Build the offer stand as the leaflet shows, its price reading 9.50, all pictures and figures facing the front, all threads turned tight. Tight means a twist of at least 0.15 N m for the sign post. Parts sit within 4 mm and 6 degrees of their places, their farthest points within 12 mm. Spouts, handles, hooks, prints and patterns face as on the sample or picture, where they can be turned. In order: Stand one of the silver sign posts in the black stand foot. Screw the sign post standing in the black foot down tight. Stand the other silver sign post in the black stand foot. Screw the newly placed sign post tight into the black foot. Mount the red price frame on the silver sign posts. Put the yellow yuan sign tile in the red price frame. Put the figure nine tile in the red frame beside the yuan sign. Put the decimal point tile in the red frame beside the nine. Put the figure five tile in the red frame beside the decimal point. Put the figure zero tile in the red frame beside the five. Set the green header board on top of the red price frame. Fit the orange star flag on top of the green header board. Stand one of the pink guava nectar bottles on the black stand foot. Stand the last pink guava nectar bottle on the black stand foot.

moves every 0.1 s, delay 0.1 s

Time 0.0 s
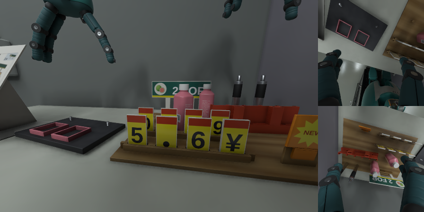C511 R557462320500600500401500488126t500425646i512574647m488574647e505426271 L454485321500600499599500512126t500575645i512426647m488426647e397441274 E493512

hold
R500495499e498507506 L500495499e499503502
R501485497501500500500e498515514 L500484498501500500500e501503502
R501476497502500500500e501515517 L500475498502500500500e504499500
R500476498e505502509 L500475499e507494498
R500481500e507488497 L501481500e509490495
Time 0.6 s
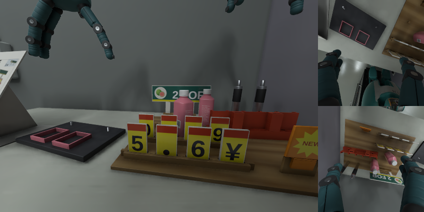C511 R557460318500600502401500489126t500425646i512574647m488574647e505437275 L454483320501600502599499511126t500575645i512426647m488426647e397448274 E493512

R500494503498500500500e506490496 L500495501498500500500e509498497
R499504505 L499505503e506508502
R499507505498500500500 L499509504498500500500
L500504502
hold
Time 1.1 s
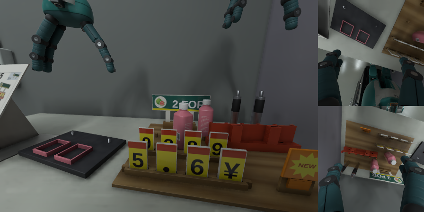C511 R557467319500600499401500489126t500425646i512574647m488574647e508443274 L454491320501600498599499511126t500575645i512426647m488426647e401456273 E493512

hold
E503500
R500500500 E520499
E550497
E584495
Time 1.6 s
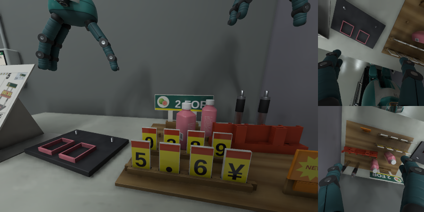C511 R563466314500600500400500496126t500425646i512574647m488574647e511443273 L461490323501600499600499504126t500575645i512426647m488426647e404456280 E497511

E612494
E627494
E627494
E610494
R500500500 E579496
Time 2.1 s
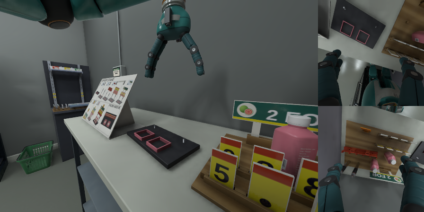C509 R598467266500600500414500551126t500425646i512574647m488574647e532443261 L517490330500600499586499449126t500575645i512426647m488426647e446457325 E530510

hold
hold
hold
hold
hold
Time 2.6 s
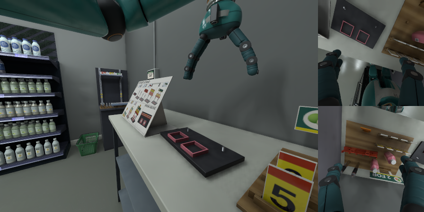C509 R603467245500600500427500568126t500425646i512574647m488574647e538443253 L537490324500600499573499432126t500575645i512426647m488426647e467457334 E542509

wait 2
E495499
E478499
E451498
E419497
E390496
E366496
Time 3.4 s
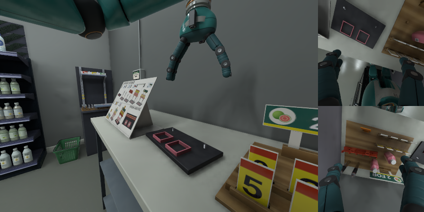C508 R599467263500600500416500554126t500425646i512574647m488574647e533443260 L521491329500600499584499446126t500575645i512426647m488426647e450457327 E532509

E349495
E341495
E342494
E352495
E369495
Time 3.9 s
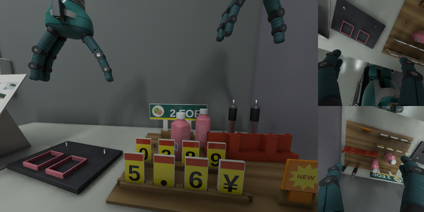C507 R539468328500600500405500470126t500425646i512574647m488574647e500444275 L438491310501600499595499530126t500575645i512426647m488426647e395457254 E482507

E394496
E426498
hold
hold
hold
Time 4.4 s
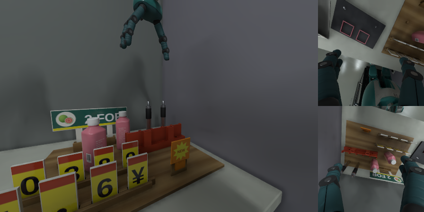C506 R492468335500600500428500431126t500425646i512574647m488574647e480444270 L409491274501600500572499569126t500575645i512426647m488426647e396458204 E455506

hold
hold
hold
hold
R502505509500503500500t500506500i500494500m500494500e502497505 L498495491502499501500e498493488
R504511520500507500500t500512500i500488500m500488500e505492511 L495489481504497502500e496484472
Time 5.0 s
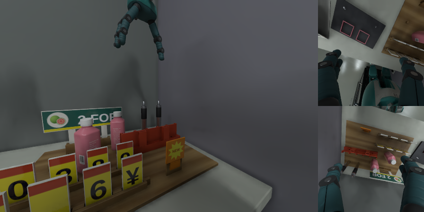C506 R490468335500600500429500430126t500425646i512574647m488574647e479444270 L409491272501600500571499571126t500575645i512426647m488426647e396458202 E454506

R507519534500515500500e509487521 L491481467507494504500e497476452
R509526546500522500500t500510499i500490499m500490499e514484531 L488476456511491506500e498480437
R511527551501528501500t500507500i500489500m500489500e515491539 L487471449515489509500
R510529553501532501500t500506500i500489500m500489500e512507545 L486471445516487511500
R510529552501534500500t500505500i500488500m500488500e512517548 L486471445515487512500
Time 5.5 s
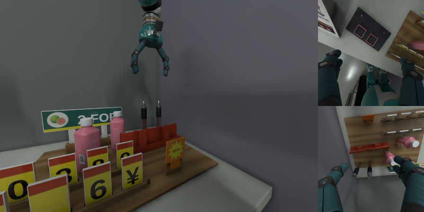C506 R495482361500600500406500467096t500441646i512554647m488554647e486440289 L401477247484596522557491581126t500575645i512426647m488426647e396448166 E454506

R511530553500535500500t500506500i500489500m500489500 L486472447514487512500
R511528553501533500500t500507500i500488500m500488500 L488475456510490509500
R511530553501531500500t500508500i500488500m500488500 L491481464506493506500
R510526547501525500500t500509500i500488500m500488500 L493487476504496504500
R508522539501518501500t500509500i500488500m500488500 L495491485502498502500
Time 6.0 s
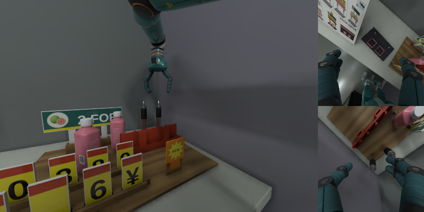C506 R501497388501600499403501524069t500451646i512538647m488538647e499452315 L395466226465587535545483588126t500575645i512426647m488426647e407447138 E454506

R505516528501511501500t500509500i500495500m500495500 L498496493500499501500
R503509517500506500500t500509500i500495500m500495500 L499498498
R501504508500503500500t500511500i500497500m500497500 L500500500500500500500
Rt500501500i500498500m500498500
R500500500t500509498i500491498m500491498
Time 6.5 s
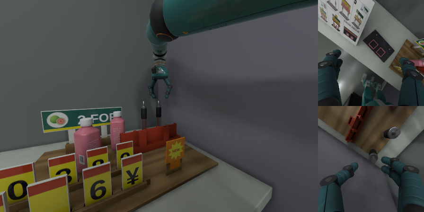C506 R502502397500600499407500536049t500464646i512530647m488530647e507456324 L394464224464586535545483588126t500575645i512426647m488426647e408447136 E454506

Rt500504500i500499500m500499500
Rt500505500
hold
Rt500502500
R499505501
R497512502t500501500
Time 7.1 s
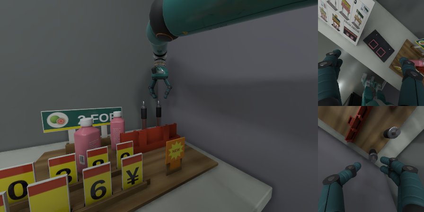C506 R502502397500600500407500536043t500469646i512528647m488528647e507456324 L394465224464587535545483588126t500575645i512426647m488426647e408447137 E454506

R497521502
R498527501
R500529500
R501528500
R500522500
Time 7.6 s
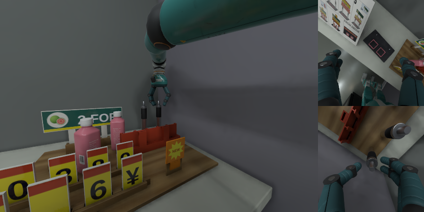C506 R502515398500600500407500536042t500470646i512529647m488529647e504464324 L394465224464587535545483588126t500575645i512426647m488426647e408447137 E454506

R500516500
R500508500
hold
hold
R500500500t500502500i500498500m500498500
Rt500505500i500495500m500495500
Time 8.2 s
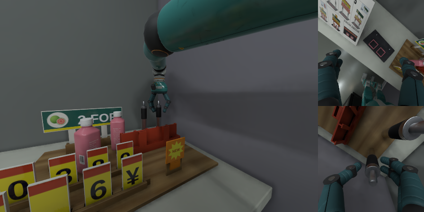C506 R501521398500600500407500536042t500470646i512529647m488529647e503466323 L394464224464587535545483588126t500575645i512426647m488426647e408447137 E454506

R500500499t500505500
R500500499t500505500i500495500m500495500
Rt500505500i500495500m500495500
Rt500505500i500495500m500495500
Rt500505500i500495500m500495500
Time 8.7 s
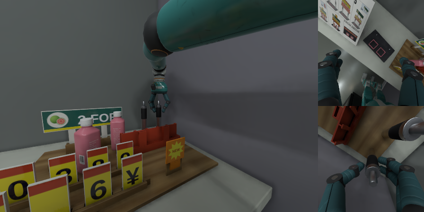C506 R501521397500600500407500536027t500478645i512521647m488521647e503466323 L394465224464587535545483588126t500575645i512426647m488426647e408447137 E454506

Rt500505500i500495500m500494500
Rt500505500i500495500m500494500
Rt500502499i500498499m500498499
Rt500507497i500495498m500495498
Rt500513494i500491496m500491496
Rt500516494i500489496m500488496
Rt500514494i500489496
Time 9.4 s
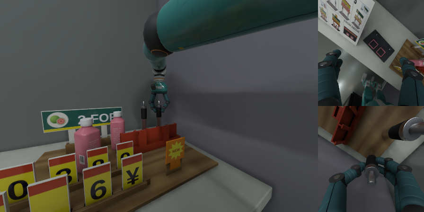C506 R501521397500600500407500536020t500481645i512518646m488518647e503466323 L394465224464587535545483588126t500575645i512426647m488426647e408447137 E454506

Rt500514495i500489496m500488496
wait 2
R500490500
R500479499500498500500
R500470496500488500500
R500466492500478500500
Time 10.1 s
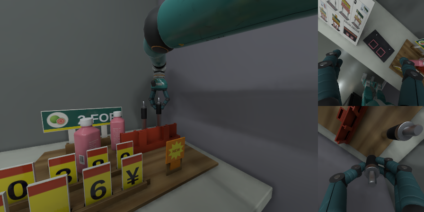C506 R501515397500600500405500532019t500482645i512518646m488518647e503464323 L394464224464587535545483588126t500575645i512426647m488426647e408447136 E454506

R500466487500471500500
R500469483500467500500
R500474481500466500500e489479482
R501478482500466499500e490480482
R500481483500466499500
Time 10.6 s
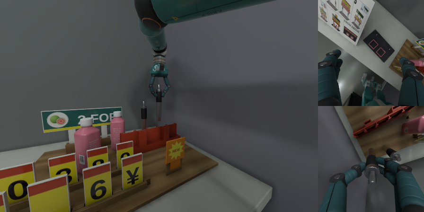C506 R502498388500600500405500469019t500482645i512518646m488518647e498451314 L394464224464587535545483588126t500575645i512426647m488426647e408447137 E454506

R500482484500465500500
R500482483500465500500
R501484483500466499500
R500484483500466499500
R500485483500465500500
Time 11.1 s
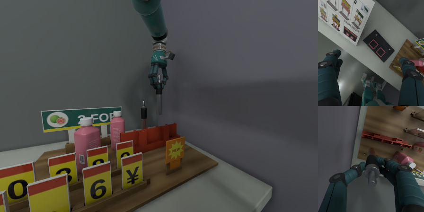C506 R502489379501600501443501418019t500482645i512518646m488518647e494443305 L394464224464587535545483588126t500575645i512426647m488426647e407447137 E454506

R501486484500465500500
R501486484500465500500e499483483
R500486483500466500500e500482482
R500486482500466499500e499484482
R500487482500465499500
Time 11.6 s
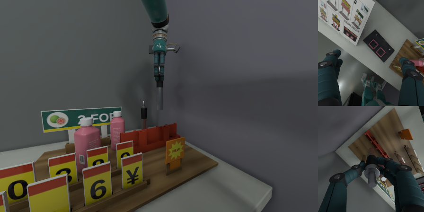C506 R502482370500600501498501400019t500482645i512518646m488518647e493436298 L394464224464587535545483588126t500575645i512426647m488426647e408447137 E454506

R501489482500465500500
R501488482500466500500
R501489482500466499500
R500490483500468500500
R500492485499471500500e505486485
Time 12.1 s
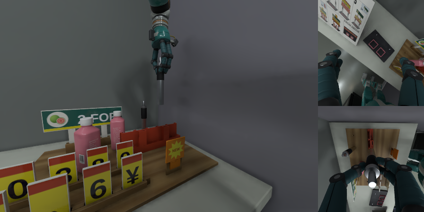C506 R502476360500600501564501423019t500482645i512518646m488518647e493427286 L394464224464587535545483588126t500575645i512426647m488426647e407447137 E454506

R501494489499479500500e504490489
R501496492500486500500e503492491
R500499496
R500498499500498500500
hold
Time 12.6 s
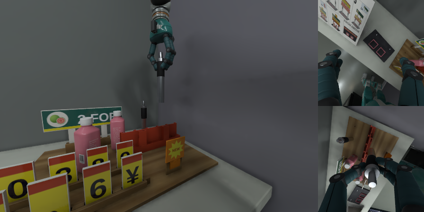C506 R503474356500600501580501440019t500482645i512518646m488518647e495423282 L394464224464587535545483588126t500575645i512426647m488426647e407447137 E454506

hold
B500500501
B502503507
B505507519
B507512533
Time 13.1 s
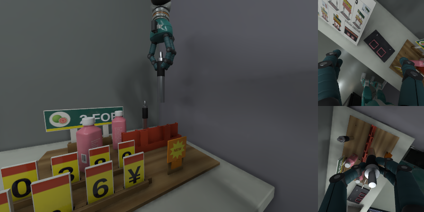C506 R503474356499600501580501440019t500482645i512518646m488518647e495423282 L394464224464586535545483588126t500575645i512426647m488426647e407447137 E454506

L497501499 B510516546
B513520556
B514524564
B515526569
B516527573
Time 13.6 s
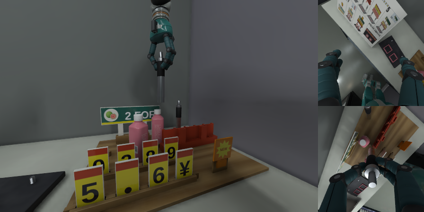C506 R503474356500600501580501440019t500482645i512518646m488518647e498423283 L394464224464587535545483588126t500575645i512426647m488426647e407447140 E454506

B516527574
B515526572
B514524566
B513522560
B511518550
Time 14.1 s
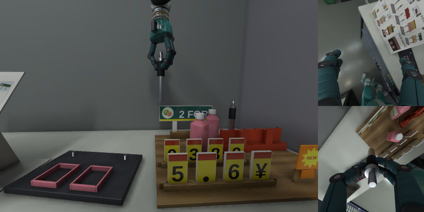C506 R503474356500600501580500440019t500482645i512518646m488518647e498423283 L394464224464587535545483588126t500575645i512426647m488426647e407447140 E454506

B509514539
B506509526
B503504512
hold
hold
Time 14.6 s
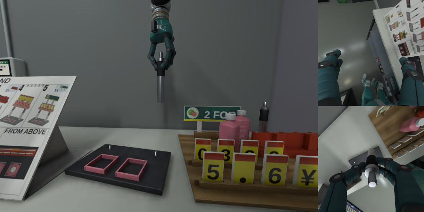C506 R503474356500600501580500440019t500482645i512518646m488518647e495423282 L394464224464587535545483588126t500575645i512426647m488426647e408447137 E454506

hold
hold
hold
hold
R500499500
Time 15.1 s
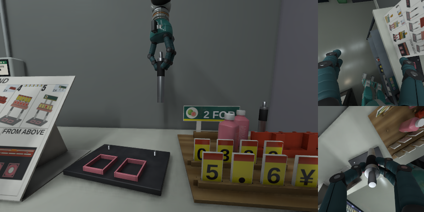C506 R503474356500600501580501440019t500482645i512518646m488518647e495423282 L394464224464587535545483588126t500575645i512426647m488426647e407447137 E454506

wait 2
R499506496500494500500
R498513492500486500500
R497519489500477500500e492506489
R496521487500471500500e490508488
R496521488500468499500e490509489
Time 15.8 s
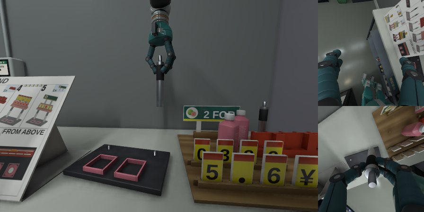C506 R502479353499600501590501457019t500482645i512518646m488518647e493424279 L394464224464587535545483588126t500575645i512426647m488426647e407447137 E454506

R497520489500466500500e490510490
R497519489500467500500e490511491
R497518489500467500500e491510490
R497518488500466500500e490513491
R497520488500467500500e491512491
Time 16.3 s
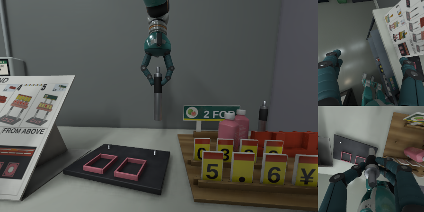C506 R500490347500600500598500518019t500482645i512518646m488518647e487429273 L394464224464587535545483588126t500575645i512426647m488426647e407447137 E454506

R497521488500470499500e494508491
R496520489500473499500
R497515491500480500500
R498512493500487500500
R499505496500494500500
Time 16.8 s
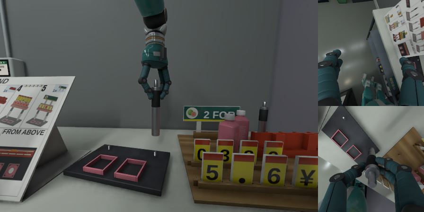C506 R498502341500600500576500565019t500482645i512518646m488518647e484434269 L394464224464587535545483588126t500575645i512426647m488426647e407447137 E454506

hold
hold
hold
R500506500
R499513500
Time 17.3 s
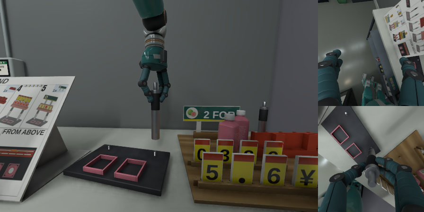C506 R498503340500600500573500569019t500482645i512518646m488518647e484434268 L394464224464587535545483588126t500575645i512426647m488426647e407447137 E454506

R499519500501500501500
R499520500
R500517500
R499511500
R500505500501500501500
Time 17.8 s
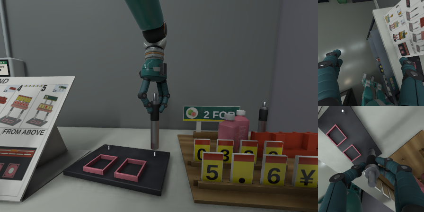C506 R497513340499600501573500569019t500482645i512518646m488518647e482439269 L394464224464587535545483588126t500575645i512426647m488426647e407447137 E454506

hold
R500499499500500500500
hold
hold
R500501500
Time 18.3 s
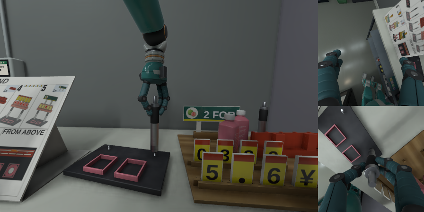C506 R497514340499600501573500569019t500482645i512518646m488518647e481439269 L394464224464587535545483588126t500575645i512426647m488426647e407447137 E454506

R500503500
R500505500499500499500
R500505500
R500506499500500500500
R500499500
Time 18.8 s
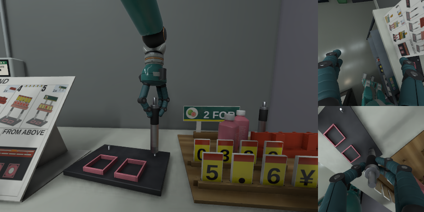C506 R497515340499600501573500569019t500482645i512517646m488518646e481440269 L394464224464587535545483588126t500575645i512426647m488426647e408447137 E454506

hold
hold
hold
hold
hold
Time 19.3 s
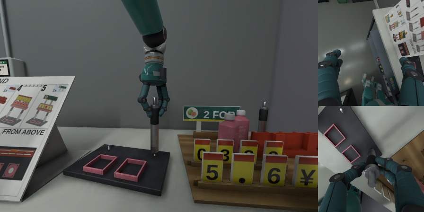C506 R497515340499600501573500569019t500482645i512517646m488518646e481439269 L394464224464587535545483588126t500575645i512426647m488426647e407447137 E454506

hold
R500500501
R499500501
hold
R499501499
R499500498
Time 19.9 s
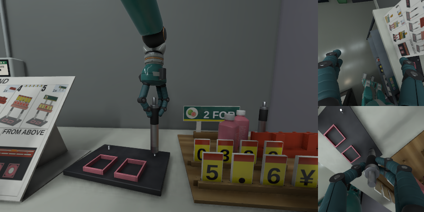C506 R497515340499600501573500569019t500482645i512517646m488518646e481439270 L394464224464587535545483588126t500575645i512426647m488426647e407447137 E454506

R499500498
R500501498
R501500499
R502500499
hold
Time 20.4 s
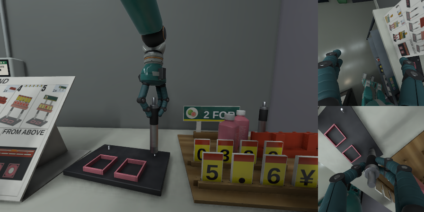C506 R497515339499600501573500569019t500482645i512517646m488518646e481440269 L394464224464587535545483588126t500575645i512426647m488426647e407447137 E454506

R502500501
hold
R501501502
hold
R500500502
